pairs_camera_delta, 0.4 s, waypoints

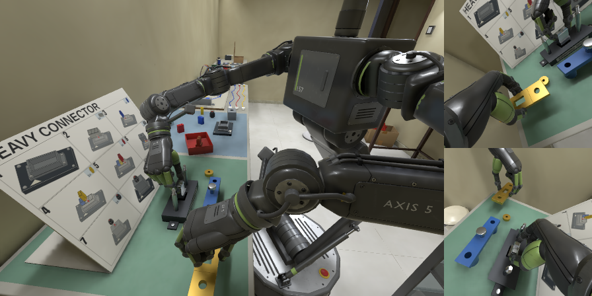R -116 102 541, 33 83 45, -11 51 -85, 13, tips 15 27 124, 15 65 125, 7 45 63, -10 42 56, -22 41 51. L -25 191 364, -5 87 49, 99 11 -8, 34, tips 14 -22 124, 22 -71 125, 7 -71 125, -10 -43 56, -22 -42 51. Base. Camera 427, 2 -86 -51

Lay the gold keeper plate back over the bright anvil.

R: position x=+0 y=+2 z=+1 rotation rx=-0.5 ry=+1.0 rz=-1.8 grip=-13 thumb thumb_x=+2 thumb_y=+25 thumb_z=-8 index index_x=+4 index_y=-25 index_z=-9 middle middle_x=+0 middle_y=+0 middle_z=+0 ring ring_x=+0 ring_y=+0 ring_z=+0 little little_x=+1 little_y=-1 little_z=+0 | L: position x=+0 y=-1 z=-1 rotation rx=+0.1 ry=-0.6 rz=+0.3 grip=-15 thumb thumb_x=+4 thumb_y=-37 thumb_z=-14 index index_x=-1 index_y=+18 index_z=-5 middle middle_x=-1 middle_y=+17 middle_z=-6 ring ring_x=+0 ring_y=+1 ring_z=+0 little little_x=+1 little_y=+0 little_z=+0 | base forward=+0 left=+0 turn_left=+0.0
